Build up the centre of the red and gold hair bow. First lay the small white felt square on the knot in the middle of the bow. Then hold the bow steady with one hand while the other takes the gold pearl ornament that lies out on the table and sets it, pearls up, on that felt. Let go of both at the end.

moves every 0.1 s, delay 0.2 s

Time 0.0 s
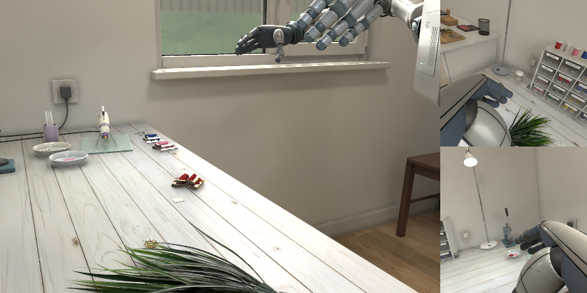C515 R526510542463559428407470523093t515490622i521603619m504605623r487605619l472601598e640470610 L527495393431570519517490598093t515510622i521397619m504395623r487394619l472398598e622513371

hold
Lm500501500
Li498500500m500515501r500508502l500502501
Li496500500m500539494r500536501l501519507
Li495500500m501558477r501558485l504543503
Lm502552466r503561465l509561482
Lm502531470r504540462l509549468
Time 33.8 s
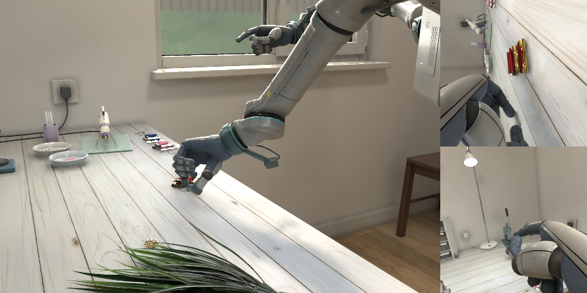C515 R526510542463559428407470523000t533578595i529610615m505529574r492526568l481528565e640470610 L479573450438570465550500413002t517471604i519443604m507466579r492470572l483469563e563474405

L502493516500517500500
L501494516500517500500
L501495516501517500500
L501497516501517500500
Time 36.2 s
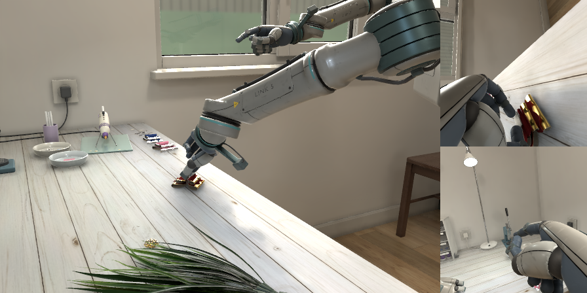C515 R526510542463559428407470523000t533578595i529610615m505529574r492526568l481528565e640470610 L480575476437575521469501405002t517471605i519443604m507466579r492470572l483469563e563501400

hold
hold
hold
Li500503498
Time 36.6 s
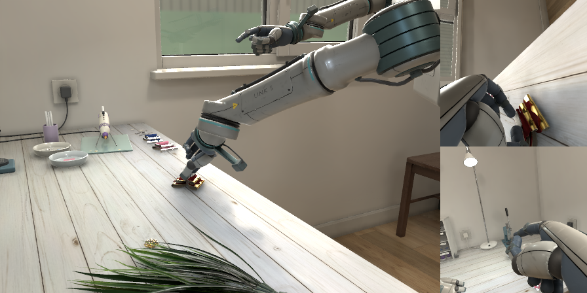C515 R526510542463559428407470523000t533578595i529610615m505529574r492526568l481528565e640470610 L480575476437575522468501405002t517471605i519443604m507466579r492470572l483469563e563501400

Lt500500499i500501499r500500499
Lt500501500i500499500r500500501l501500500
Lt500503500i500497501r500500499l499500500
Lt499505501i499495501r500500499l499500500
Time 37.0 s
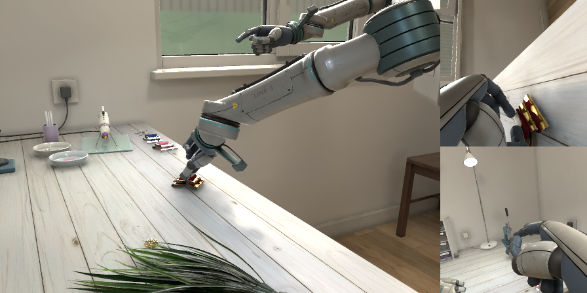C515 R526510542463559428407470523000t533578595i529610615m505529574r492526568l481528565e640470610 L480575476437575522468501405002t517471604i519443603m507466579r492470572l483469563e563501400

Lt500504500i499489502m500499503r500500502l500500502
Lt500499499m500499505r500499503l500500504
Lm500499505l500499506
Li499498500m500498505r500499503l500499505
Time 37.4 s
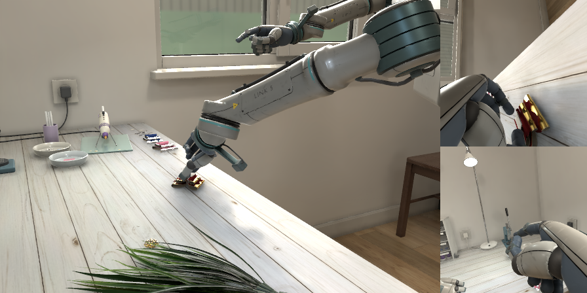C515 R526510542463559428407470523000t533578595i529610615m505529574r492526568l481528565e640470610 L480575476437575522468501405010t517476605i518435605m507466580r492470573l482469564e563501400

Ll500499502
Lr499500502l500499502
Ll500499502
hold
Lm499500501
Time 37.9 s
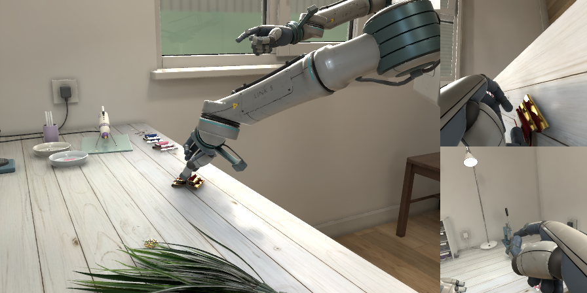C515 R526510542463559428407470523000t533578595i529610615m505529574r492526568l481528565e640470610 L480575476437575522468501405011t517473604i517431605m507464586r491469578l482468569e563501400

R495506496501501499500 L500497500
R489514490503501498500 L500492499500499500500
R483524482506502497500 L498489493500495498500
R478532474507503496500 L497487486501490497500
R477537469508503496500 L496487475503485495500
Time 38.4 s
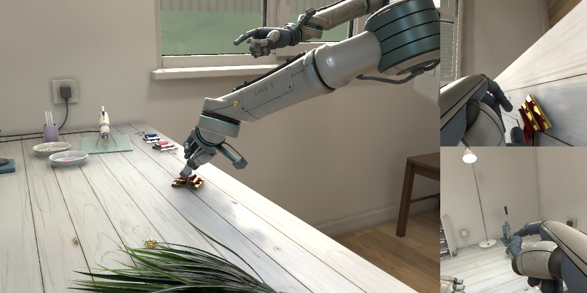C515 R524513540464561430407471523000t533578595i529610615m505529574r492526568l481528565e636469610 L480573476437575521469500405010t517473604i517432605m506464587r491469578l482468570e563500399

R480536468508503496500 L495488465504480493500
R482536467508503496500 L494490461503478493500
R484536466508503496500 L494493460503478493500
R487537465508503495500 L494495459503477493500
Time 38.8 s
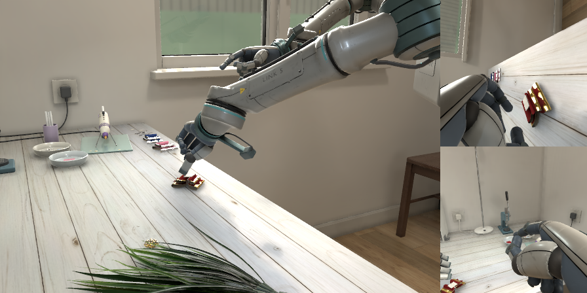C515 R514531526466572440406474523000t533578595i529610615m505529574r492526568l481528565e610466598 L478567463440580508495506400010t517473604i517432605m506464587r491469578l482468570e569491393

R489537463508503495500 L493497458503477492500
R491535463508503496500e462504455 L493499458504478493500
R494535462508503496500e466507453 L493500458503478493500
R497535461508503496500 L493501458503477492500
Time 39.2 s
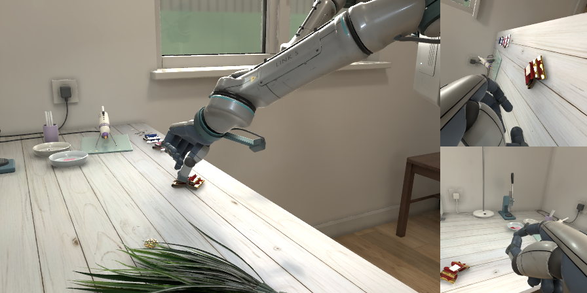C515 R508546512469580449405478524000t533578595i529610615m505529574r492526568l481528565e595465584 L476566446448585494526510404010t517473604i517432605m506464587r491469578l482468570e572485390

R500535461508503496500 L492501459503477493500
R503535459508503496500 L493504458503477493500
R504531460508503496500 L493506458503478493500
R505526465506502496500 L493508458503477492500
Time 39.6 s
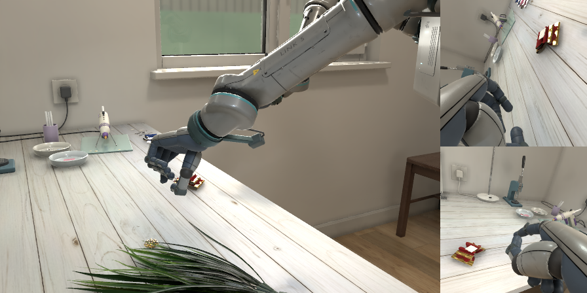C515 R507562495472588461405481525000t533578595i529610615m505529574r492526568l481528565e581469562 L473566427462591484559511420010t517473604i517432605m506464587r491469578l482468570e572478392

R505518474504501498500 L493510459503477492500
R504510485503501499500 L494511467502481494500
L496511478501487496500
L498507489500492498500
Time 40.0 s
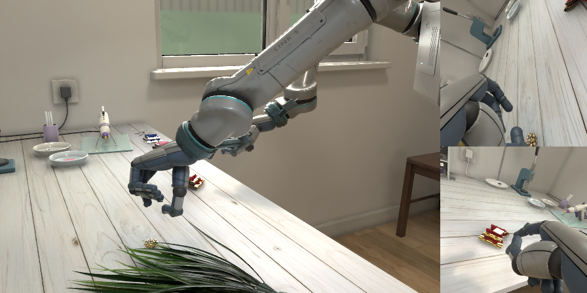C515 R509573480476592470405484527000t533578595i529610615m505529574r492526568l481528565e577474544 L471570408479596479584506445010t517473604i517432605m506464587r491469578l482468570e569475397

L499503497
hold
L500500500
hold
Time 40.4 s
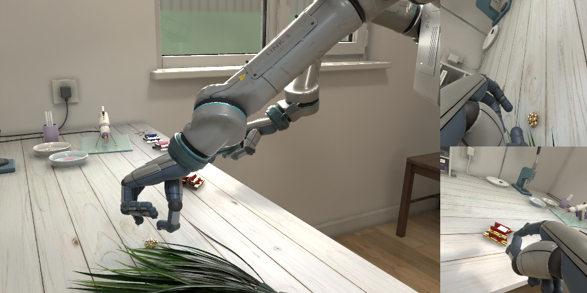C515 R510574479476593471405484527000t533578595i529610615m505529574r492526568l481528565e576475542 L470573402486596478590504457010t517473604i517432605m506464587r491469578l482468570e566475401

R496505499
R491511497
R489514496
R490513496
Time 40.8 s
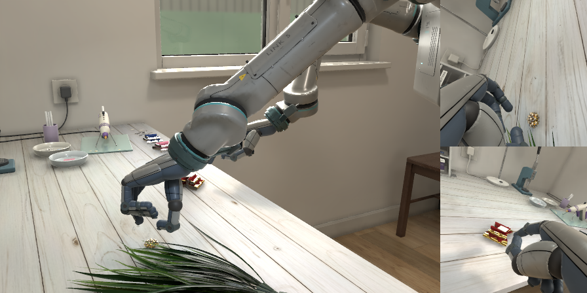C515 R509575479476593471405484527000t533578595i529610615m505529574r492526568l481528565e576476541 L470573402485596478590504457010t517473604i517432605m506464587r491469578l482468570e566475401

R494512497
R497510499
R499508500
R499507501
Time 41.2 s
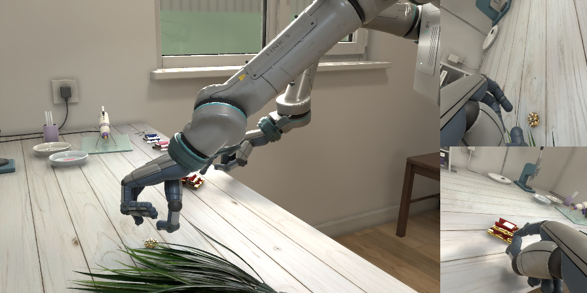C515 R505581478476593471405484527000t533578595i529610615m505529574r492526568l481528565e575482539 L470573402486596478590504457010t517473604i517432605m506464587r491469578l482468570e566475401

R500505500
R500503500
R500502500
Ri500499501
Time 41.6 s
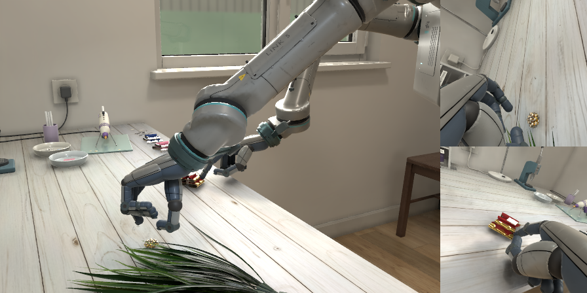C515 R505584478476593471405483527000t533578595i529610615m505529574r492526568l481528565e574484538 L470573402485596478590504457010t517473604i517432605m506464587r491469578l482468570e566475401

hold
R500500500
hold
hold
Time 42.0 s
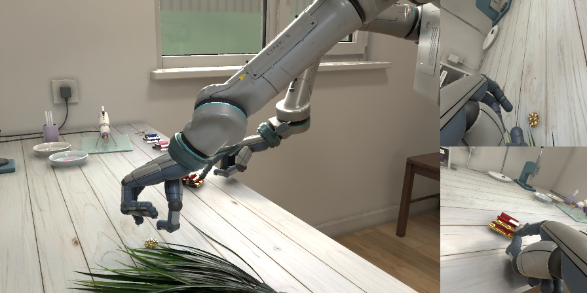C515 R505584478475593471405483527000t533578595i529611615m505529574r492526568l481528565e574485538 L470573402485596478590504457010t517473604i517432605m506464587r491469578l482468570e566475401

Ri499499500
hold
hold
hold
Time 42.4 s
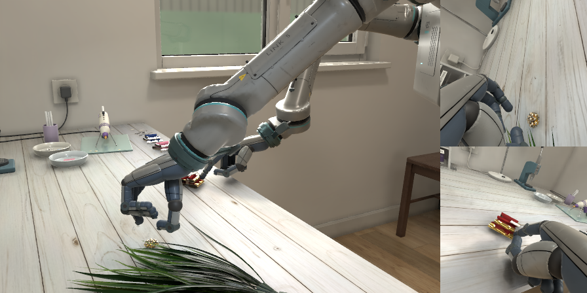C515 R505584478476593471405483527000t533578595i529611615m505529574r492526568l481528565e574485538 L470573402486596478590504457010t517473604i517432605m506464587r491469578l482468570e566475401

hold
Ri499498501
hold
L501498503500502499500
L501493508499506499500
L502489515499510498500e502492502
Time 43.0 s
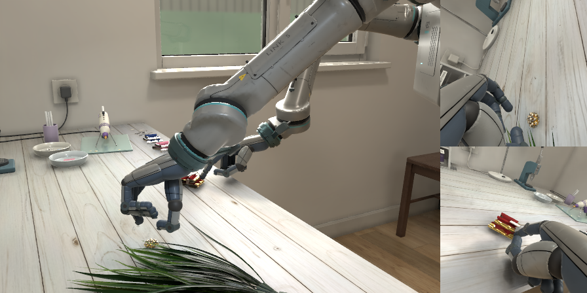C515 R505584478476593471405483527000t533578595i529610615m505529574r492526568l481528565e574485538 L470573402486596478590503457010t517473604i517432605m506464587r491469578l482468570e566475401

L504487523498514497500
L504488529497516497500
L505491531498517497500
L505493532498518497500
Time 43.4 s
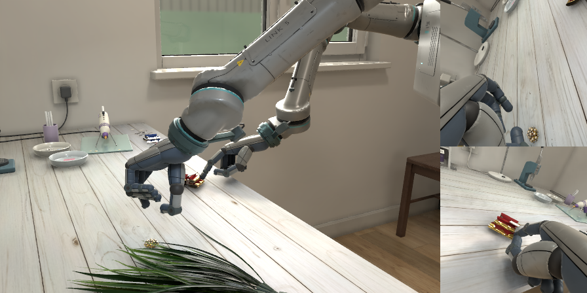C515 R505584478476593471405483527000t533578595i529610616m505529574r492526568l481528565e574485538 L471567412485596477579498439010t517473604i517432605m506464587r491469578l482468570e566472402

L505495533498518497500
L505497534497518497500
L505498535497518497500
Ri500499501 L505499534498517497500
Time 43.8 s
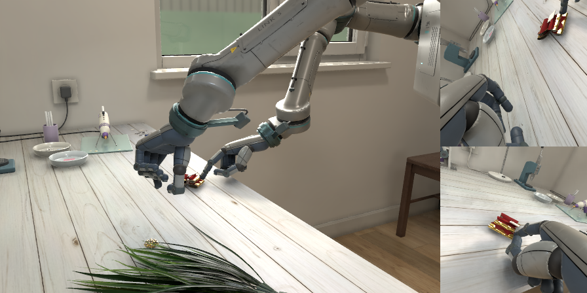C515 R505584478476593471405483527000t533578595i529610616m505529574r492526568l481528565e574485538 L473565426482596478559492420010t517473604i517432605m506464587r491469578l482468570e565471404

L506500534498518497500
L506501534498518497500
L505502534498518497500
Ri500498501 L505503534497518497500
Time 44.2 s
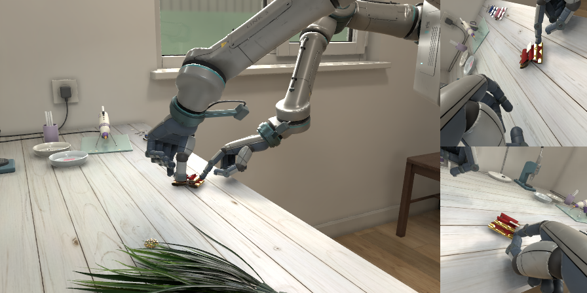C515 R505584478475593471405483527000t533578595i529610616m505529574r492526568l481528565e574485538 L476565441481596479535486407010t517473604i517432605m506464587r491469578l482468570e562472409

L505504533497518497500
Ri499497501 L505505534498518497500
Ri499499500 L505507533498518497500
Ri499497501 L505508532497518497500
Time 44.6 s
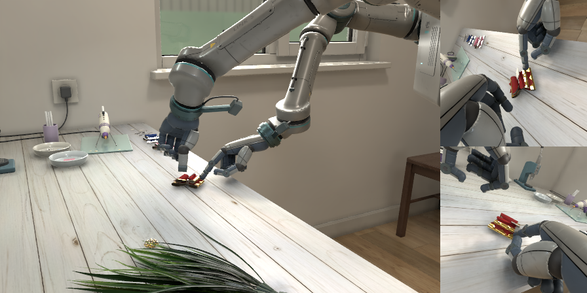C515 R505584478475593471405483527000t533578595i529610616m505529574r492526568l481528565e574484538 L478566456479596480508481402010t517473604i517432605m506464587r491469578l482468570e557476416

Ri499500500 L505509532497517497500
L505510529498516498500
L504510525498514498500
L503508518499510498500
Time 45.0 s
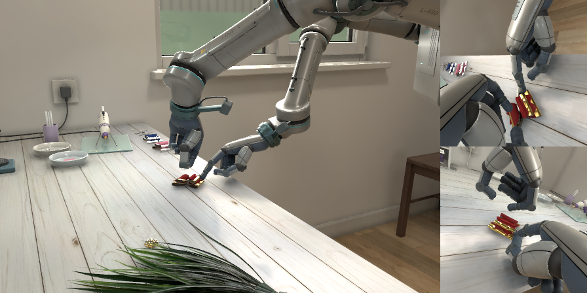C515 R505584478475593471405483527000t533578595i529610616m505529574r492526568l481528565e574484538 L480570469478596481484477404010t517473604i517432605m506464587r491469578l482468570e554480424

Ri500500499 L502507513499508499500
L501505507
L501502502500501500500
Ri500498501
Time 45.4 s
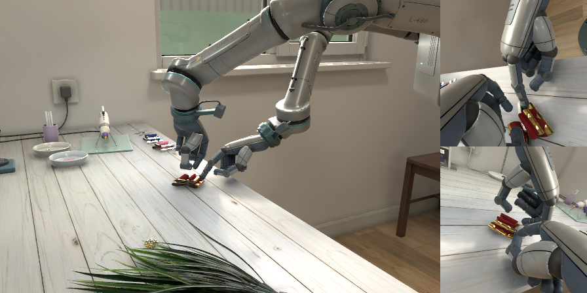C515 R505584478476593471405483527000t533578595i529611615m505529574r492526568l481528565e574485538 L481573477477596482469476408010t517473604i517432605m506464587r491469578l482468570e551485432

Ri500501500 L500500500
hold
Ri500498501
Ri500498501
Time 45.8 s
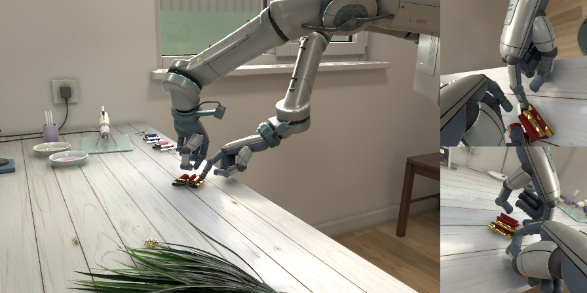C515 R505584478476593471405483527000t533578595i529611615m505529574r492526568l481528565e574485538 L481573477477596483469476408010t517473604i517432605m506464587r491469578l482468570e551486432

hold
R500501499
hold
hold
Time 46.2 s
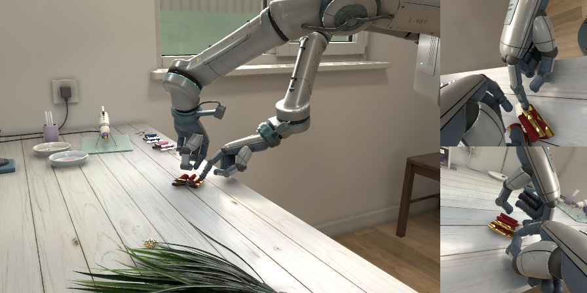C515 R505584478476593471405483527000t533578595i529610615m505529574r492526568l481528565e574485538 L481573477477596482469476408010t517473604i517432605m506464587r491469578l482468570e551486432

R500500500
Ri499499501
R500501500
hold
Ri500499500
R500500500
hold
R499501500
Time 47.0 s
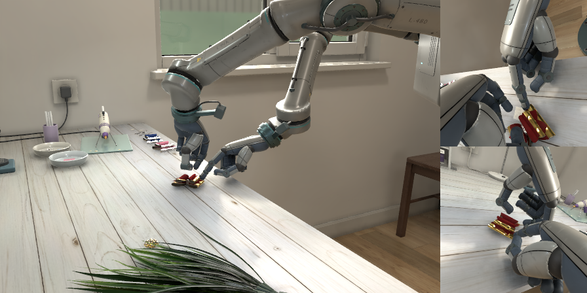C515 R505584478475593471405483527000t533578595i529611616m505529574r492526568l481528565e574485538 L481573477477596482469476408010t517473604i517432605m506464587r491469578l482468570e551486432

R499500500 L499497499
R500498500i499499501 L499494498
R500497500 L497491494
R500496501 L495489490
R500496503500500499500 L494489487
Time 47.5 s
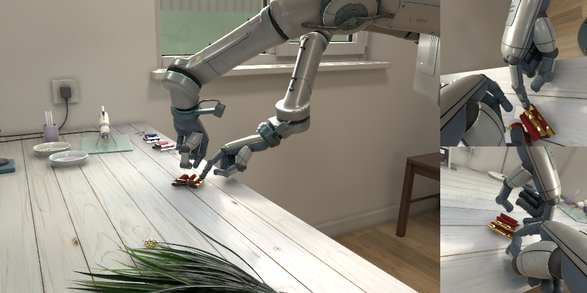C515 R505583478476593471405483527000t533578595i529610616m505529574r492526568l481528565e574484538 L481572476477596482469476408010t517473604i517432605m506464587r491469578l482468570e551485432

R499497504500499498500i501501499 L493492486
R496498506501498498500 L493495485
R492499508501498497500 L494497484
R490501508501499496500 L495499486
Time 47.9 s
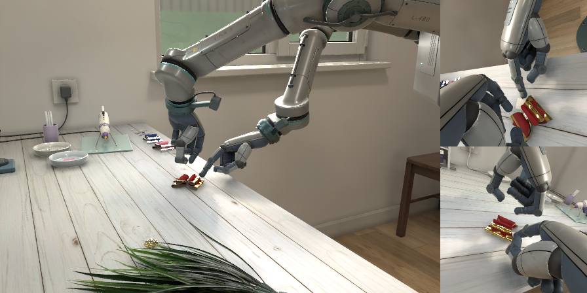C515 R504582479478593471405485526000t533578595i529610616m505529574r492526568l481528565e575483540 L478567470477596483469476408010t517473604i517432605m506464587r491469578l482468570e552484429

R489502506502498496500 L496499489
R491503503502498497500 L498500494
R493503501501499498500
R497503500 L500500500
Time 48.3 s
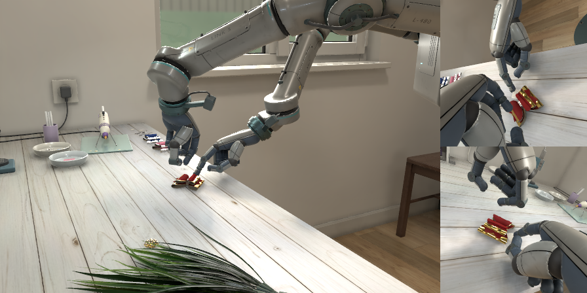C515 R500582482483595473403490523000t533578595i529611615m505529574r492526568l481528565e574483540 L476567465477596483469476408010t517473604i517432605m506464587r491469578l482468570e552485428

R499501500
hold
hold
hold
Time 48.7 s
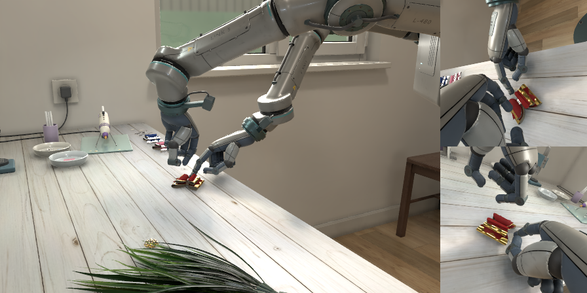C515 R499583482485595473403491522000t533578595i529611615m505529574r492526568l481528565e574484540 L476567464478596482469476408010t517473604i517432605m506464587r491469578l482468570e552486428

R500501499
R500502499
R500503499
hold
R501502500
Ri499499501
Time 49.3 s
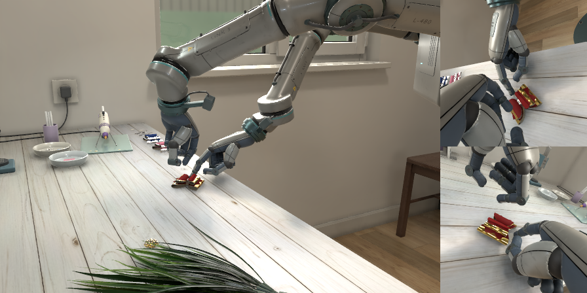C515 R499584482485595473403491522000t533578595i529611615m505529574r492526568l481528565e574485539 L476567464477596482469476408010t517473604i517432605m506464587r491469578l482468570e552485428

hold
Ri499498501
hold
Ri499499500
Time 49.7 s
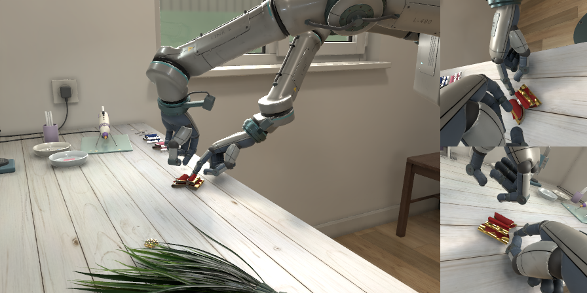C515 R499584482484595473403490522000t533578595i529611615m505529574r492526568l481528565e574485539 L476567465477596482469476408010t517473604i517432605m506464587r491469578l482468570e552485428

Ri499498501
Ri499497501
R500502501
R500501502
R501501503
R502501505500500499500
R503501507i499497502
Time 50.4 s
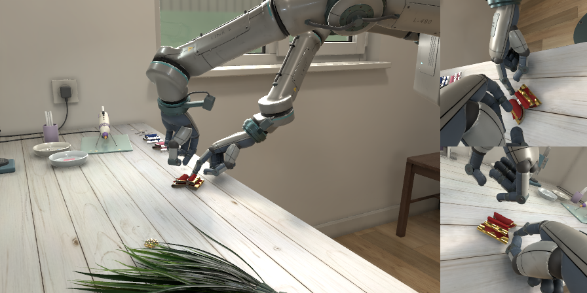C515 R499584482484595473403490522000t533578595i529611615m505529574r492526568l481528565e574485540 L476567464477596482469476408010t517473604i517432605m506464587r491469578l482468570e552486428

R504501508
R504501509
R504501510i498497501
R504501509i498496501
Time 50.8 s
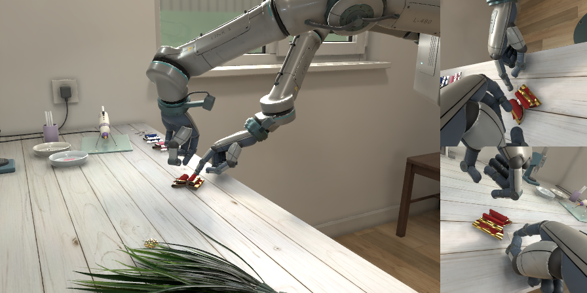C515 R501584486484595473403490522000t533578595i530611616m505529574r492526568l481528565e574483543 L476567464477596482469476408010t517473604i517432605m506464587r491469578l482468570e552486428

R504501508i498497501
R504502508
R503501507
R503501506
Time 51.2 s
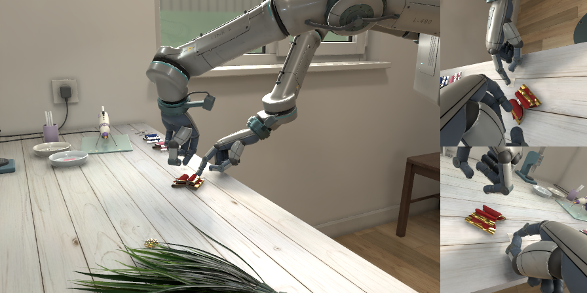C515 R503584489484595473403490522000t533578595i529610616m505529574r492526568l481528565e575482546 L476567464477596482469476408010t517473604i517432605m506464587r491469578l482468570e552486428

R502501505
R501501503
hold
hold
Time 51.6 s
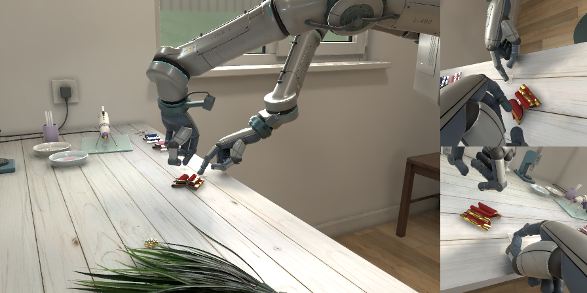C515 R503584491484595473403490522000t533578595i529610616m505529574r492526568l481528565e575481547 L476567464477596482469476408010t517473604i517432605m506464587r491469578l482468570e552486428

R500498500
R501494502 Lt500501500i500499500
R503488510 L501499503500498502500
R506483521i501501500 L504497507501494505500
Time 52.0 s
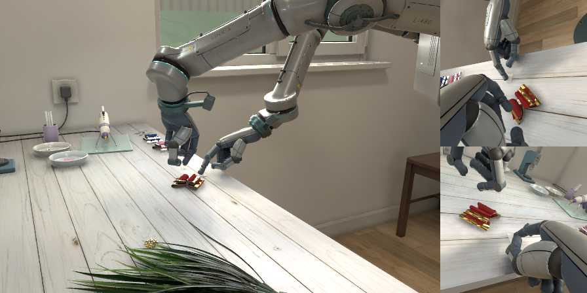C515 R504583492485595473403491522000t533578595i528608616m505529574r492526568l481528565e575480548 L476567464478596482469476408011t517473604i517431605m506464587r491469578l482468570e552486428

R510482533i501502499 L506496511502490508500
R514484542 L508497514502488510500
R515487545 L509498516502487511500
R515489546 L509500516502486511500
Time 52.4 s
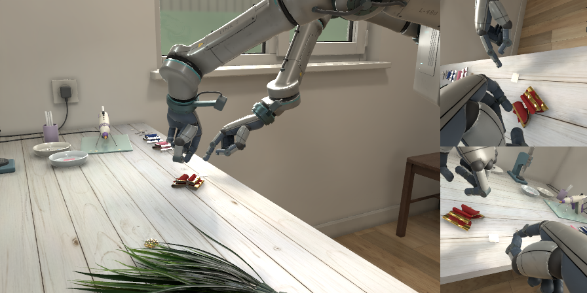C515 R507576503485595473403491523000t533578595i529609616m505529574r492526568l481528565e578474555 L478566468471594481482476405012t517474604i517431605m506464587r491469578l482468570e554480425

R514490546 L508501516503486511500
R514491543e522492537 L508502516503487511500
R512492535 L508504516502487511500
R508494526 L508505517502487511500
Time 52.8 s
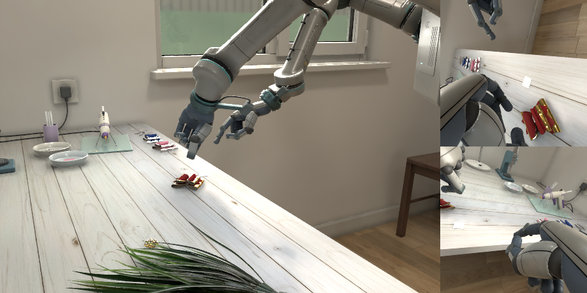C515 R514571525485595473403491522000t533578595i529610616m505529574r492526568l481528565e588466576 L482566476459588477508479403012t517474604i517431605m506464587r491469578l482468570e558466426

R504497513 L507505516503486511500
L507507514503486511500
L506508514502486511500
L506508514502486511500
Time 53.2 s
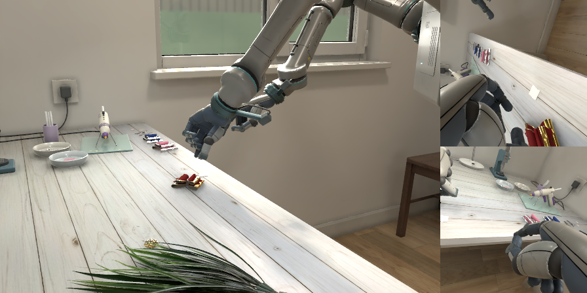C515 R517569532485595473403491522000t533578595i529610616m505529574r492526568l481528565e593465581 L484568482451583472529485405012t517474604i517431605m506464587r491469578l482468570e560459440

L506508514502487512500
L506509513502487511500e513511549
L505509511501489509500e510512535
L503506507500493506500
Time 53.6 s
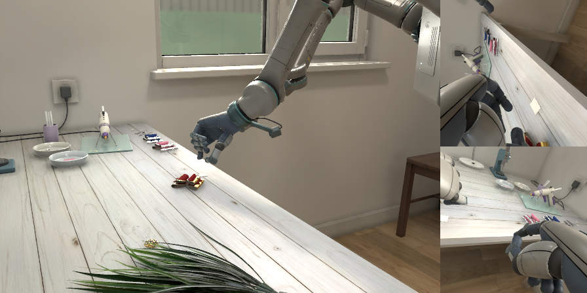C515 R517569532485595473403491522000t533578595i529610616m505529574r492526568l481528565e593464581 L487571488444574463552497414012t517474604i517431605m506464587r491469578l482468570e566460470

L502504504500496503500
hold
hold
hold
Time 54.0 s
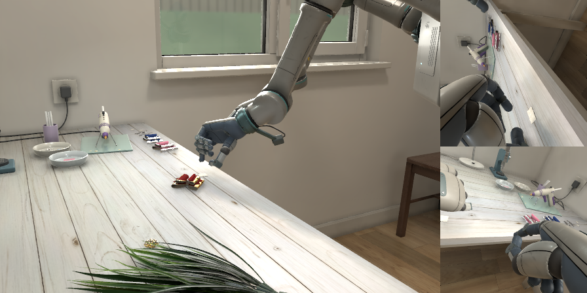C515 R517569532485595473403491522000t533578595i529610616m505529574r492526568l481528565e593464581 L488573490443571459558500418012t517474604i517431605m506464587r491469578l482468570e568463476

L498502500500501500500
L496506499500502500500
L495509498501503500500
L495510499501503500500
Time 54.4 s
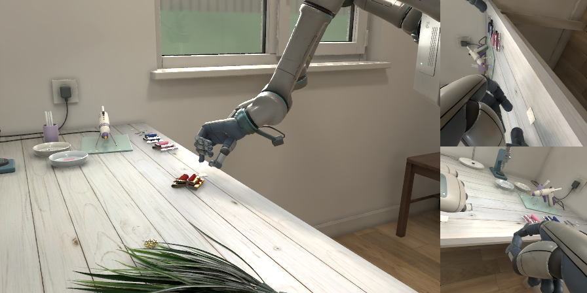C515 R517569532485595473403491522000t533578595i529610616m505529574r492526568l481528565e593464581 L488574490442571460557500418012t517474604i517431605m506464587r491469578l482468570e567463476

L496509500
L499509500
L501507500
L500506500
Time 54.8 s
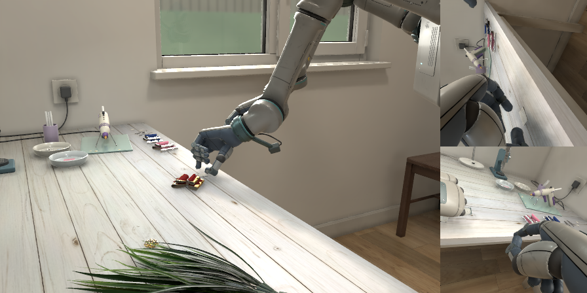C515 R517569532485595473403491523000t533578595i529610616m505529574r492526568l481528565e593464581 L486578490441571462555501416012t517474604i517431605m506464587r491469578l482468570e564468473

L500505500
L500503500
hold
hold
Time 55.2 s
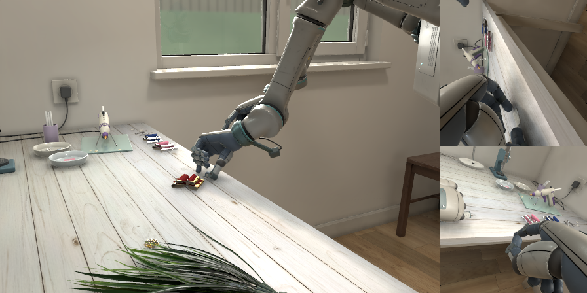C515 R517569532485595473403491522000t533578595i529610616m505529574r492526568l481528565e593464581 L486580490441571462555501416012t517474604i517431605m506464587r491469578l482468570e563469474

L500502500
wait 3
Lt500495500i500504500
hold
Li501505499
L501502499499500500500i501505499
Lt500499500i501505499
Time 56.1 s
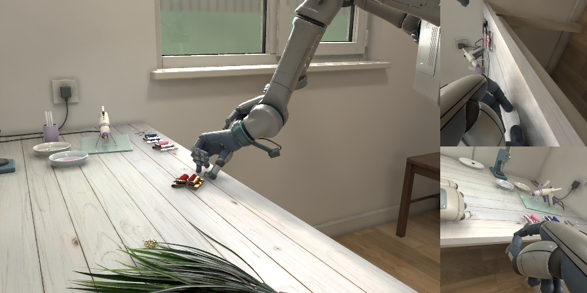C515 R517569532485595473403491523000t533578595i529610616m505529574r492526568l481528565e593464581 L485580490441571462555501416007t517470604i517433605m506464587r491469578l482468570e563469474

Lt500503500i500505499
Lt500504500i500504499
Li500504499
Li500504499
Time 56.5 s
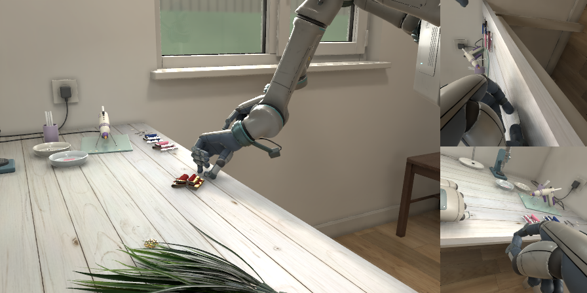C515 R517569532485595473403491522000t533578595i529610616m505529574r492526568l481528565e593464581 L486580490440571462555501416005t517470604i518437604m506464587r491469578l482468570e563469474

Li500504499
Li500504499
Li500504499
hold
